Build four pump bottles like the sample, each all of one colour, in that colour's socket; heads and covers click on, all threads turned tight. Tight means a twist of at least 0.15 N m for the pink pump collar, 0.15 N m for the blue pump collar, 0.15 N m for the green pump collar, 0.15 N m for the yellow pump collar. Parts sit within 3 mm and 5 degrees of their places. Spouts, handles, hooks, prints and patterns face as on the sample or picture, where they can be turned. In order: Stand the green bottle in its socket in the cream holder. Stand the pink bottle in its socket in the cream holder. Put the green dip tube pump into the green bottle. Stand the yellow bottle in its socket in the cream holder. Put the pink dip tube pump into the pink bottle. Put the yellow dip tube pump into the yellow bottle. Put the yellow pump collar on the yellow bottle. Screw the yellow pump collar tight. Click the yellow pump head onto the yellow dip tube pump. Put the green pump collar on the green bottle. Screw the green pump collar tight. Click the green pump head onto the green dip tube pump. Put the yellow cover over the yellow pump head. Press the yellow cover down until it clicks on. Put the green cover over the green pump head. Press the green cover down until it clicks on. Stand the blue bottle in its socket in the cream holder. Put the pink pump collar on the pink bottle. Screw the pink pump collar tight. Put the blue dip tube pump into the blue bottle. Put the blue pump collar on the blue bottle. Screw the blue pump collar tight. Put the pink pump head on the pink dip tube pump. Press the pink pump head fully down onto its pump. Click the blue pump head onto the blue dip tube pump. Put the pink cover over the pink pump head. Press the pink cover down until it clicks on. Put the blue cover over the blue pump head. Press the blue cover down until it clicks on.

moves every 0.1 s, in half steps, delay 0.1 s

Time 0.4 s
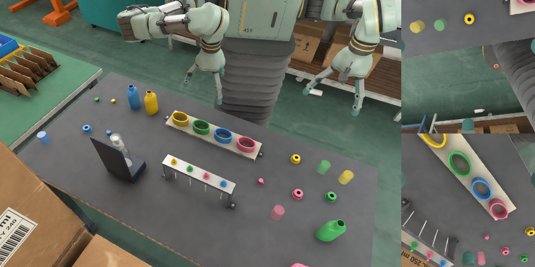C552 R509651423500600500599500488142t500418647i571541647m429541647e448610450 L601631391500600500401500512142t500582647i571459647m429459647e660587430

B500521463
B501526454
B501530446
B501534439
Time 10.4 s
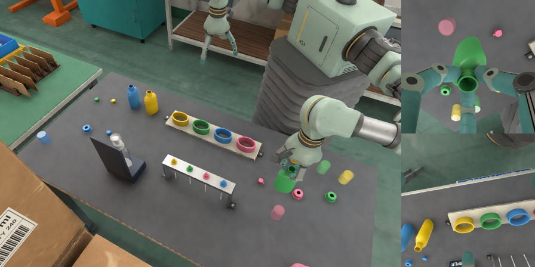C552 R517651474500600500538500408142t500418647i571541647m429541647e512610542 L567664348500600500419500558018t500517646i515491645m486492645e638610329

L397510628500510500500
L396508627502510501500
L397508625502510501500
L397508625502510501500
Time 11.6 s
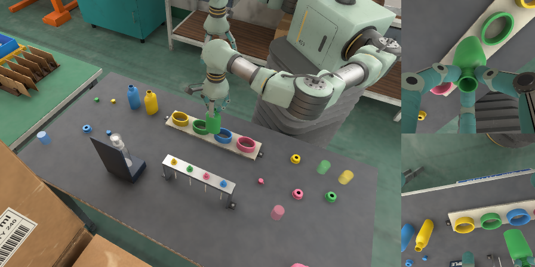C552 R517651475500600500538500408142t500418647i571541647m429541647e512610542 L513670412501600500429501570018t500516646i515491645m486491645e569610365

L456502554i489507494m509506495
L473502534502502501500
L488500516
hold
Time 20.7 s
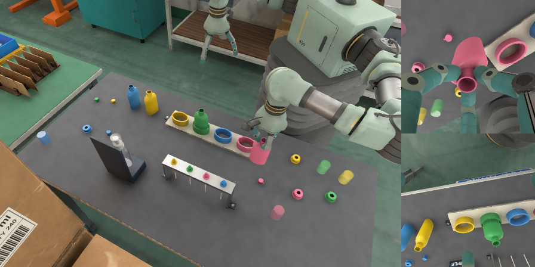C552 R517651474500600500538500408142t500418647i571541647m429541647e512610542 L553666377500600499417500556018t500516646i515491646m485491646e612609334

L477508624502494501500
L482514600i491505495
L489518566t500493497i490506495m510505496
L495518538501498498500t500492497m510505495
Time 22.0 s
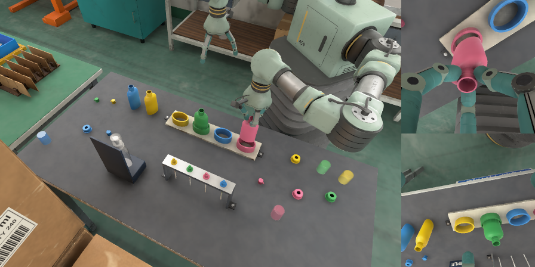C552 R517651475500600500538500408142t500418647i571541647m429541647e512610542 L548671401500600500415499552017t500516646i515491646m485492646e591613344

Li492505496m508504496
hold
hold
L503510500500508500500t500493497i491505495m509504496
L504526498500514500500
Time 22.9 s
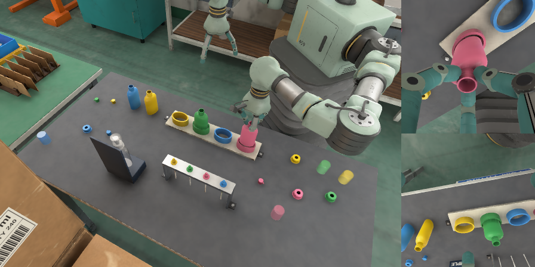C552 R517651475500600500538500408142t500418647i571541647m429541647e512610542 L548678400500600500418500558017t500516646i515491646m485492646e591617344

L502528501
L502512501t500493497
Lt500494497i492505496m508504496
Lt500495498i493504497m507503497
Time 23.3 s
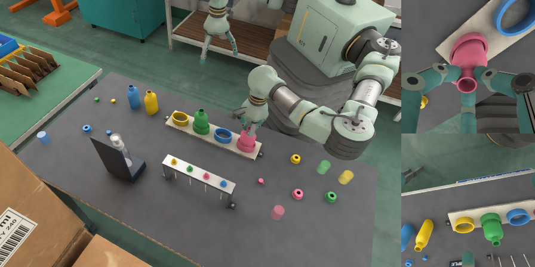C552 R517651475500600500538500408142t500418647i571541647m429541647e512610542 L548684400500600500419500558017t500515646i515491646m485492646e591621344

Lt500496498m506503497
Lt500497499i495503498m505502498
L503500500t500499499i498501499m502501499
Lt500501500i501500500m499500500
Lt500502500i502499500m498499500
L503498500t500503500i503498500m498498500
L503496500t500504500i504498500m497498500
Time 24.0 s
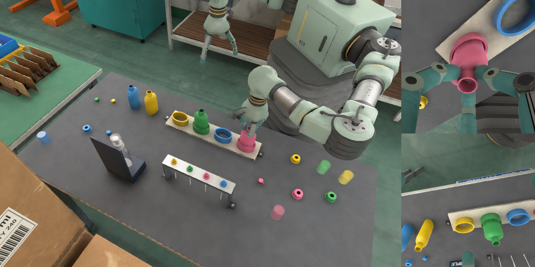C552 R517651475500600500538500408142t500418647i571541647m429541647e512610542 L548685400500600500419500558022t500518646i517490646m483491646e591621344

L502490501t500512500i510494500m490494500
L502484501t500520500i517490500m483490500
L502474501t500520500i517490500m482490500
L500456500t500513500
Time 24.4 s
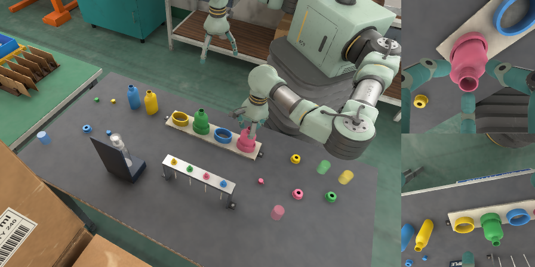C552 R517651475500600500538500408142t500418647i571541647m429541647e512610542 L548683400500600500419500558052t500535646i529483646m471483646e591621344

L496438499t500506500i506497500m494496500
L477428494
L460428491
L448440487
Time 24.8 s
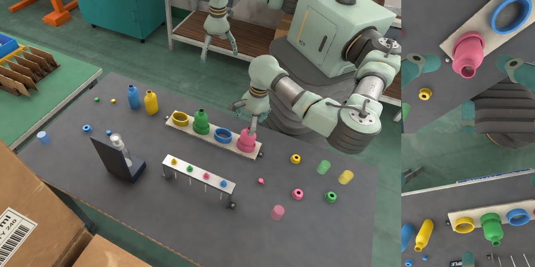C552 R517651475500600500538500408142t500418647i571541647m429541647e512610542 L546673399500600500419500558071t500544646i538478646m462478646e591615344

L448452490
L460468491
L475478494
L488488496
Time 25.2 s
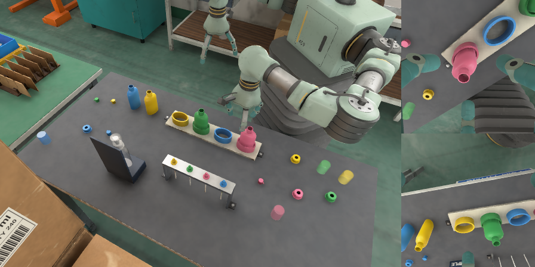C552 R517651475500600500538500408142t500418647i571541647m429541647e512610542 L538666397500600500419500558071t500544646i538478646m462478646e588609347

hold
hold
hold
hold
B502495505
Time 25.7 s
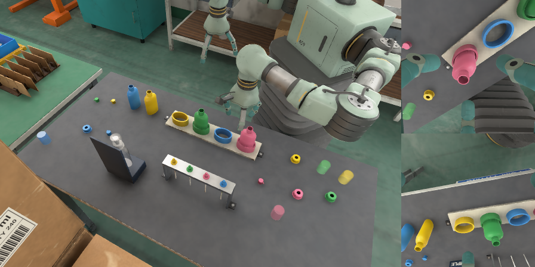C552 R517651475500600500538500408142t500418647i571541647m429541647e512610542 L536665397500600500419500558071t500544646i538478646m462478646e587608348

B506487514
B510478525
B515470534
B519462542
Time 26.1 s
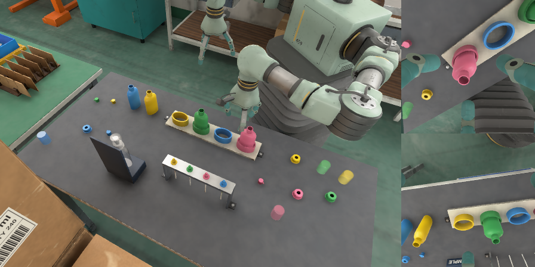C552 R511651473500600500544500410142t500418647i571541647m429541647e501611540 L536665397500600500415499553071t500544646i538478646m462478646e588608351

B523454550
B526448558
B529444564
L502498501 B532441568
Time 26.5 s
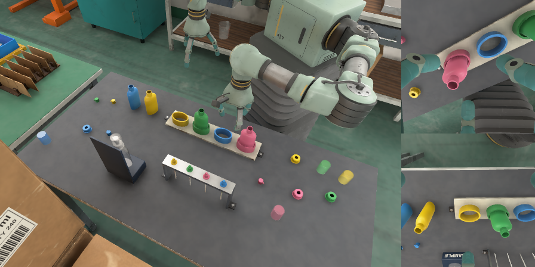C552 R497651470500600500556500417142t500418647i571541647m429541647e481611536 L531665397500600500409500541071t500544646i538478646m462478646e590608358

B533438570
B533437572
B533437572
B533439570
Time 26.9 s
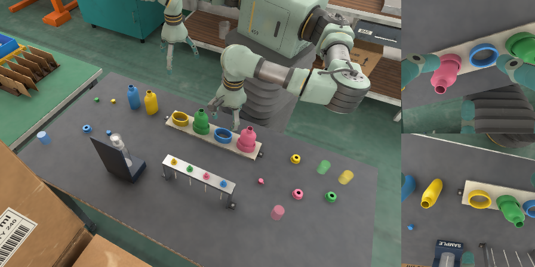C552 R474651459500600500574500433142t500418647i571541647m429541647e441611517 L525665396500600500402500519071t500544646i538478646m462478646e591608373

B531442566
B528446562
B525451556
B522457549
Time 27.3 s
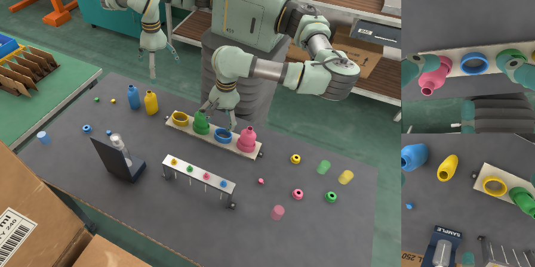C552 R460652448500600500584500445142t500418647i571541647m429541647e421610502 L520665395500600500400500502071t500544646i538478646m462478646e590608381

B518464540
B514472531
B509481521
B504490511
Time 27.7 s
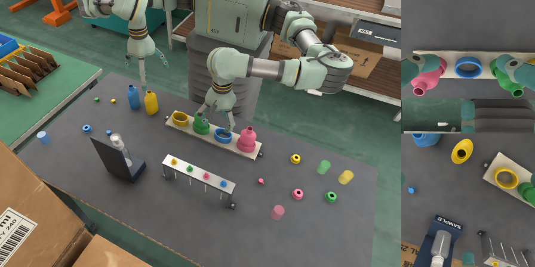C552 R452651439500600500589500455142t500418647i571541647m429541647e406610487 L517665393500600500400500491071t500544646i538478646m462478646e589608388

hold
hold
hold
hold
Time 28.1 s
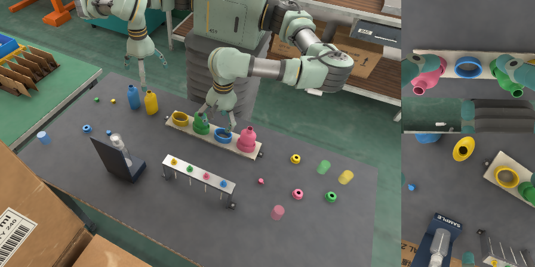C552 R453651439500600500590500456142t500418647i571541647m429541647e404610485 L518665393500600500400500490071t500544646i538478646m462478646e589608389

hold
R495508506t500505500i496498500m504498500 L492500494
R498518513t500512500i490494500m510494500 L487500483
R496538526t500511500i490494500m510494500 L474502461500502500500
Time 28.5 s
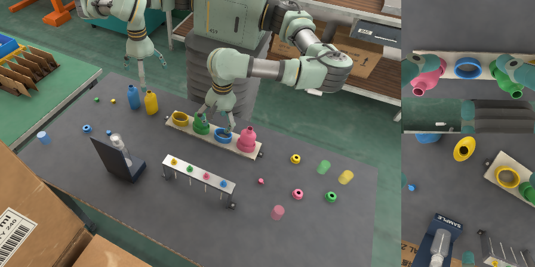C552 R452652439500600500590500456141t500422647i568539647m432539647e403611486 L517665392500600500400500490071t500544646i538478646m462478646e588608389

R493556537t500509499i491495499m509495499 L460506439
R489576546t500506500i491495500m509495500 L443510414500504500500
R485586551t500505500i490494500m510494500 L431514398498504499500
R486584549t500506500i490494500m510494500 L426514392498506499500
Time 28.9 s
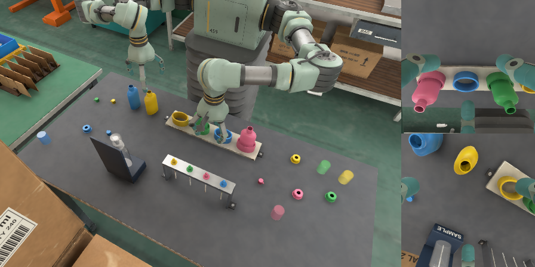C552 R450663445500600500590500456112t500434647i555532647m445532647e401617490 L510667381500600501400500492071t500544646i538478646m462478646e581608389

R489570542t500507500i490494500m510494500 L429512397
R493548530t500508500i496498500m504498500 L441510410499504502500
R498530520t500508500i496498500m504498500 L456508428
R501514513t500508500 L470506449
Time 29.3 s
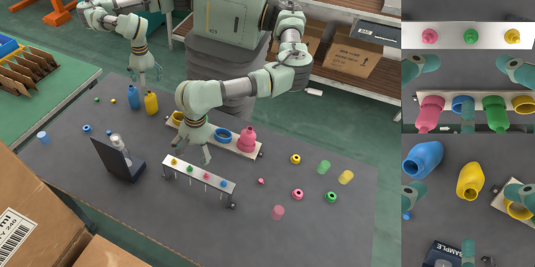C552 R448675452500600500590500456091t500444647i545526647m455526647e398627499 L496669362501600501400501494071t500544646i538478646m462478646e561609391

Rt500501500i493496499m507496499 L481502469497502500500
Rt500515498i475485494m525485494
Rt500503500i501500500m499500500 L498498496
Ri507504501m493504501
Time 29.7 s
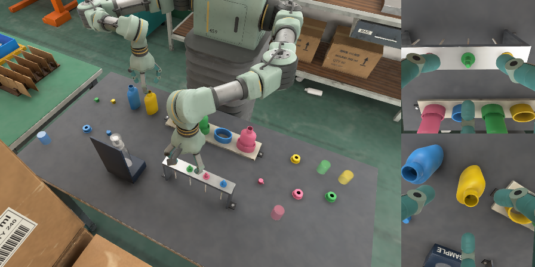C552 R448676452500600500590500456061t500454646i531518644m469518644e397627500 L493670358501600500400501495071t500544646i538478646m462478646e555609393

hold
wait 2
Ri501501500m499501500
R504496501 L506498502
R506494502
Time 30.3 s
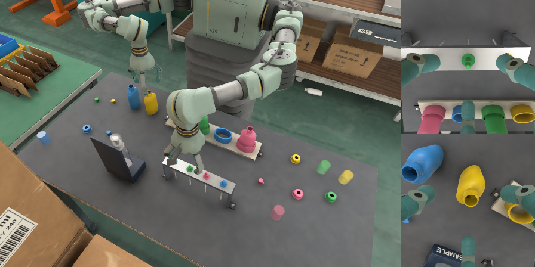C552 R448676452500600500590500456082t500451647i542524646m458524646e397627500 L493670357501600500400501495071t500544646i538478646m462478646e555609393

L506496502
L506496502
hold
hold
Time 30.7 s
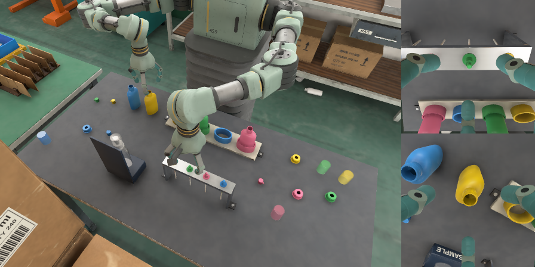C552 R448676452500600500590500456082t500451647i542525646m458525646e398627499 L494670357501600500400501495071t500544646i538478646m462478646e555609393

hold
L502510504t500493500i494503500m506504500
L502524504t500488500i490506500m510506500
L504542505t500488500i490506500m510506500
L504548505t500488500i490506500m510506500
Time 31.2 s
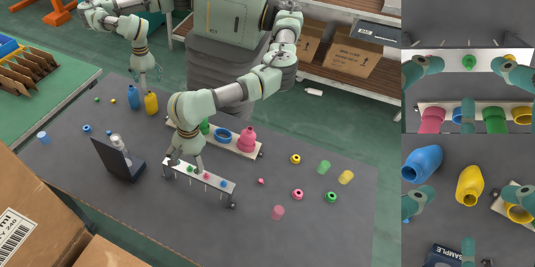C552 R448676452500600500590500456082t500451647i542525646m458525646e398627499 L494673357501600500400501495055t500535647i531482646m469482646e555610393

L504544505t500488500i490505500m510506500
L502532504t500488500i490505500m510506500
L502518504t500488500i490506500m510506500
L502508504t500495500i490506500m510506500
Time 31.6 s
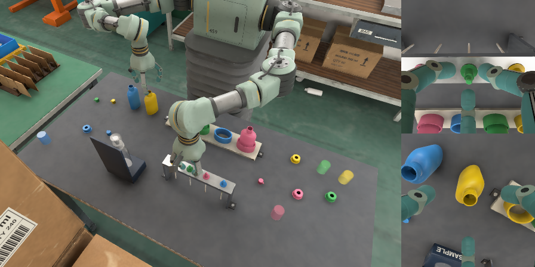C552 R448676452500600500590500456082t500451647i542525646m458525646e398627499 L494680358501600500400501495028t500520647i520488646m480489647e556615392

L502502504t500495500i496503500m504502500
L503500502t500496500i495503500m505502500
Lt500497499i497502499m503502499
L503496502t500494497i492504496m508505496
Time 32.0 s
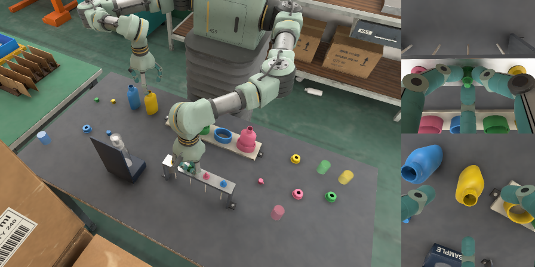C552 R448676452500600500590500456082t500451647i542525646m458525646e398627499 L494681358501600500400501495012t500513647i513493647m488493647e556616392

L503484502t500493497i491505495m509506495
L503470502t500495498i493504497m506503497
L503444502i494504497m506503497
L503418502t500495498
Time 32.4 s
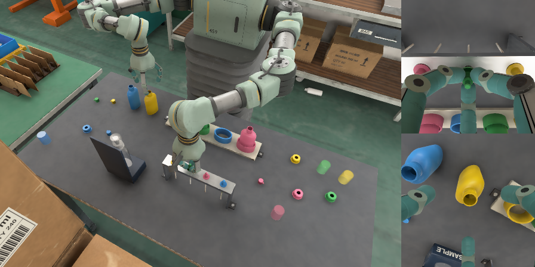C552 R448676452500600500590500456082t500451647i542525646m458525646e398627499 L494678358501600500400501495008t500512646i511494646m490494646e556615392

L503392502
L503376502i493505496m507503496
L504380505t500494497
L503396510
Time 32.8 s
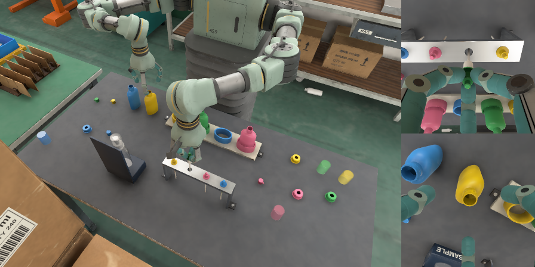C552 R448676452500600500590500456082t500451647i542525646m458525646e398627499 L494660358500600500400500495008t500512646i511494646m490494646e555605393

L508422530
L510442557m508504496e529472501
L518460595
L522472622i492506495
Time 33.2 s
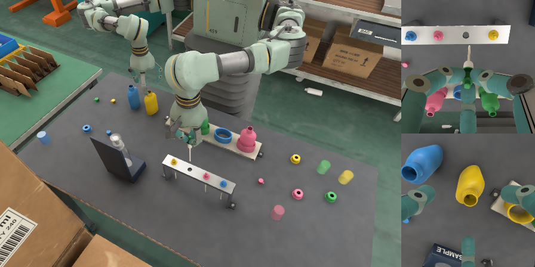C552 R448676452500600500590500456082t500451647i542525646m458525646e398627499 L494647364500600500400500495008t500511646i511494646m490494645e557595395

L524482644502502501500t500494497
L526488652t500493496i491506494m509504495
L526490655i491506495
L524490654
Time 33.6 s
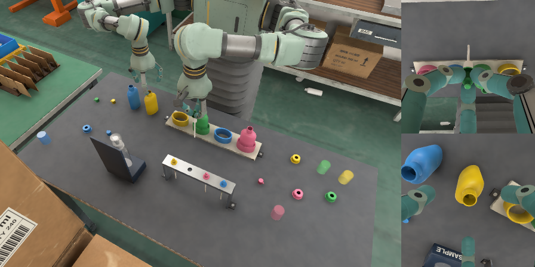C552 R448675452500600500590500456082t500451647i542525646m458525646e398627499 L498644388500600499400500496007t500511646i510494646m490494645e568593393

L523492648
L522496640e487514498
L519506617
L516514593
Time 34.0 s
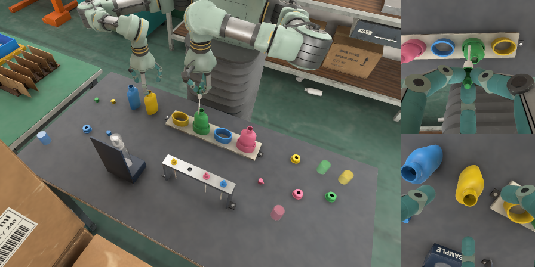C552 R448676452500600500590500456082t500451647i542525646m458525646e398627499 L502644415500600499400500496007t500511646i511494646m490494645e568594393

L511520560
R503498500 L508520533
L505514514
L504506505500502500500
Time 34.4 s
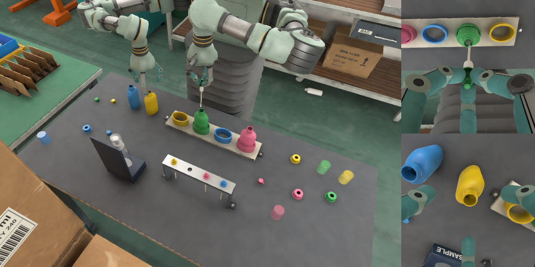C552 R448676452500600500590500456082t500451647i542525646m458525646e398627499 L504647423500600500400500496007t500511646i511494646m490494645e566596393

L503500502500502500500
hold
hold
L505508504
L506518505
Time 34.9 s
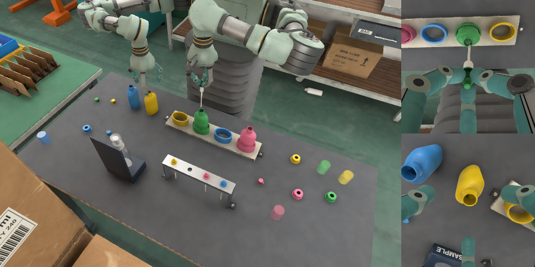C552 R448676452500600500590500456082t500451647i542525646m458525646e398627499 L504647423500600500400500497007t500511646i511494646m490494645e566597393

L509536504
L508550503
L504572501
L500588500
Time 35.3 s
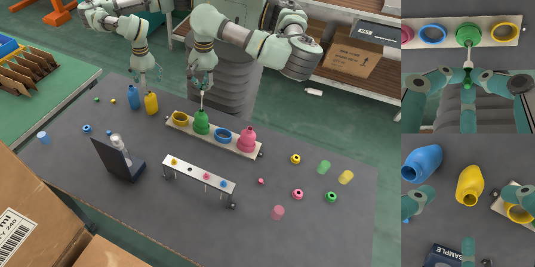C552 R448676452500600500590500456082t500451647i542525646m458525646e398627499 L504653423500600500400500497007t500511646i511494646m490494645e566601392

L498592499
L500586500
L500572500
L502562501
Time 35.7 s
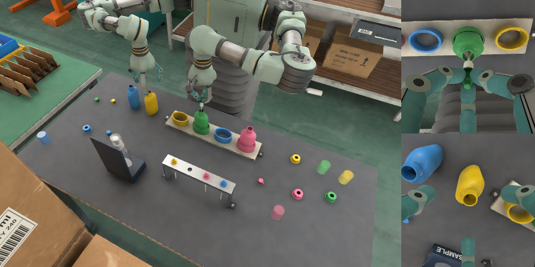C552 R448676452500600500590500456082t500451647i542525646m458525646e398627499 L504668423500600500400500497007t500511646i511494646m490494645e566611390

L502548501
L503536502
L502520501
L502508501
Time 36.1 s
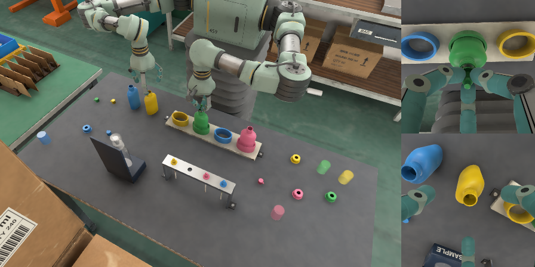C552 R448676452500600500590500456082t500451647i542525646m458525646e398627499 L504678423500600500400500497007t500511646i511494646m490494645e565618390

hold
hold
Lt500493497i492507495
R503500502t500504500i496498500m504498500 Lt500495498i494505497m507503497
R504510501t500512500i490494500m510494500 L504500501t500498499i498502499m502501499
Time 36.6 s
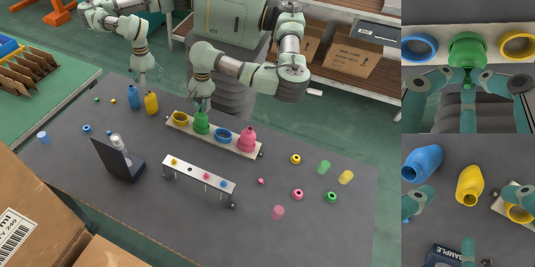C552 R448676452500600500590500456082t500451647i542525646m458525646e398627499 L504679423500600500400500497007t500511646i511494646m490494645e565619390

R506524499t500512500i490494500m510494500 Lt500501500i501499500m499500500
R507538497t500512500i490494500m510494500 Lt500502500i502499500m498499500
R507546497t500513500i490494500m510494500 L502498501t500503500i503498500m497498500
R506542499t500513500i490494500m510494500 L502494501t500504500i504498500m497498500
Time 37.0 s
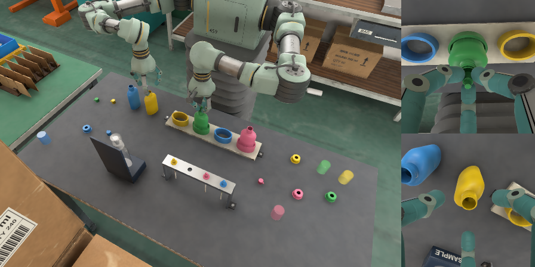C552 R449679452500600500590500456058t500464647i532519647m468519647e398629499 L504679423500600500400500497011t500513646i512493646m489494646e565619390

R504532501t500513500i490494500m510494500 L502490501t500512500i510494500m490494500
R504518501t500506500i490494500m510494500 L503482502t500520501i517490501m483490501
R503508500t500506500i496497500m504497500 L504472501t500525501i522487501m478487501
R503504500i495497500m505497500 L504456495t500518500
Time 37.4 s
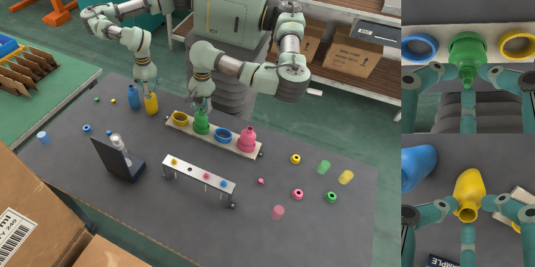C552 R449686452500600500590500456029t500479647i520512647m480512647e398634499 L504678423500600500400500497034t500526647i522488646m479488646e565618390

Rt500503499i497498499m503498499 L503446482m490494500
R503498502t500506497i492495496m508496496 L504450454
R503494502t500501500i498499500m502499500 L508462421
R503484502500498500500 L511480387
